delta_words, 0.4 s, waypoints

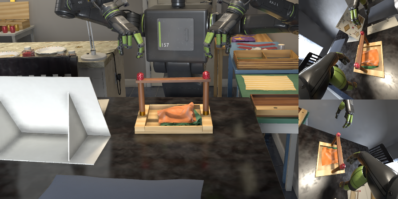R -82 311 1315, 0 100 -1, 78 -1 -62, 70, tips 15 4 124, 24 89 125, 6 89 125, -10 40 66, -22 39 59. L 229 312 1274, -1 100 -1, 84 1 54, 70, tips 15 -4 124, 24 -89 125, 6 -89 125, -10 -40 66, -21 -39 59. Base. Camera 1482, -2 35 94, 100 4 0

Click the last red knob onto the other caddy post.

R left 66 up 26 away 71 tipaway 1 cw 3 open 1t500500500i500500500m500500500r500500500l500500500 L right 82 up 26 away 33 tipaway 0 close 1t500500500i499500500m500500500l501500499 B500500500
